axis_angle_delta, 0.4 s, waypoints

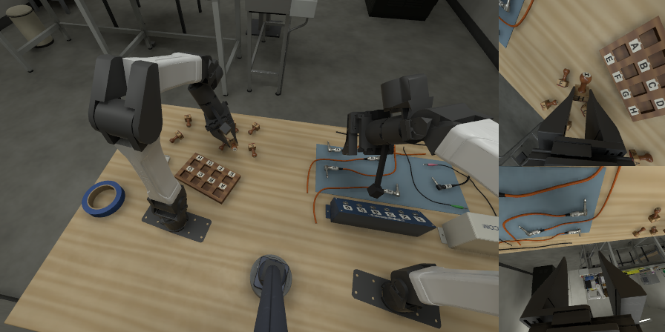R 347 -129 976, 56 26 -79, -38 93 4, 56. L 319 220 915, 4 -38 -92, -59 74 -33, 24. Camera -93 23 1453, 53 18 -83, 32 -95 0

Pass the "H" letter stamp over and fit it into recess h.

right position: -3.0 6.0 0.0; rotation: 0.45 -0.76 0.48 15.5; gripper: 5.2
left position: -1.4 -4.6 1.4; rotation: -0.72 0.60 0.35 15.5; gripper: 2.2
